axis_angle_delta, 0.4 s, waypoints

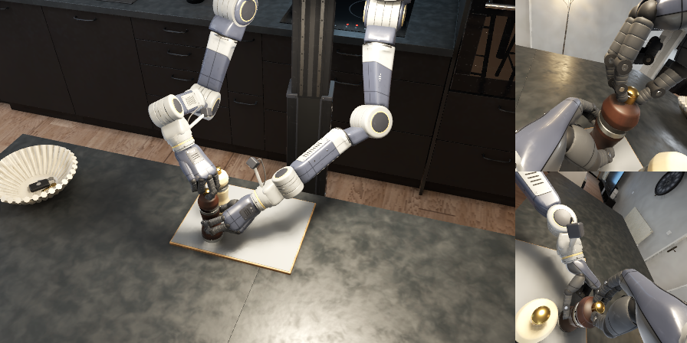R 525 -210 1096, 0 0 -100, 61 79 0, 13, tips 15 32 124, 24 59 125, 6 60 125, -10 41 59, -21 40 53. L 526 -206 993, -21 -80 -56, -97 25 0, 40, tips 16 -20 124, 24 -74 125, 6 -75 125, -10 -43 56, -22 -42 51. Base. Camera 1462 131 2014, -74 -16 -66, -18 98 -3

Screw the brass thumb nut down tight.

right rotation: -0.01 0.01 -1.00 48.1; gripper: 0.0; thumb: 0.1 1.1 -0.4; index: -0.1 -0.5 -0.2; middle: 0.0 -0.7 -0.3; ring: -0.1 0.2 -0.3; little: 0.0 0.2 -0.2
left position: 0.0 0.0 -0.1; rotation: 0.40 0.70 -0.59 0.2; gripper: 2.5; thumb: 0.2 -3.3 -1.1; index: -0.2 1.7 -0.4; middle: 0.0 1.8 -0.6; ring: 0.0 0.1 0.0; little: 0.1 0.1 0.0
base: 0.0 0.0 0.0
